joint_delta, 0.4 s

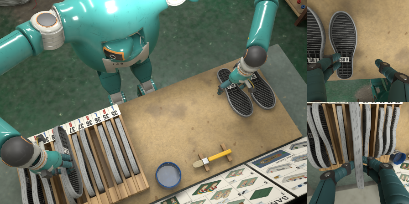R joints 104 88 -78 96 110 -85 -58, 496 -340 243, 11 14 -99, 0 99 14, 5, tips 0 -12 144, 12 10 145, -12 10 145. L joints 59 89 -46 114 -83 82 -50, 406 345 102, -1 -11 -99, 0 -99 11, 82, tips 0 50 145, 12 -49 147, -12 -49 146. Torso joints 460. Base. Camera 727 -110 1118, -35 13 -93, 38 92 -2

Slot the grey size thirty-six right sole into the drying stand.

R490530462474416498433495t500520490i500487494m500486493 L475521483488453497474500t500500500i500499500m500500500
